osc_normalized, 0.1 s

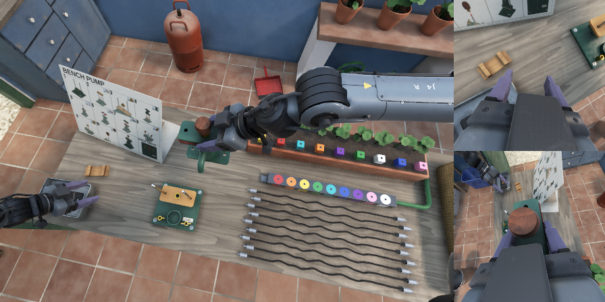R 456 -11 384, 29 67 -69, 92 -39 0, 60. L 463 451 93, 32 -54 -78, -86 -52 0, 68. Base. Camera 214 -12 880, 35 -8 -93, -21 -98 0

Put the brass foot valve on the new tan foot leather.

[0.000, 0.000, 0.000, 0.000, 0.000, 0.000, -0.06, 0.028, 0.143, 0.005, -0.002, 0.005, 0.164, -0.45, 0.000, 0.000, 0.000]
